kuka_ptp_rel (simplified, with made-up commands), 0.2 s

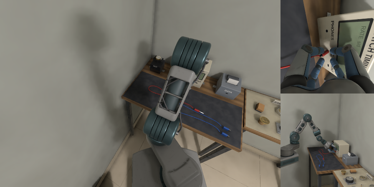R joints -26 56 27 130 3 -27 49, 629 -188 862, 64 -43 -64, -1 -84 55, 33, tips 0 -26 157, 24 0 156, 0 27 157, -26 0 158. Torso joints 548. Base. Camera 15 161 1513, 61 -2 -79, -3 -100 0

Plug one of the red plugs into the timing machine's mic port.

PTP_REL {A1 -0.62, A2 0.71, A3 -2.80, A4 2.00, A5 -0.10, A6 0.76, A7 -0.14}
GRIP(36.1)
SET_index({index_x 1.8, index_y 0.0, index_z 1.9})
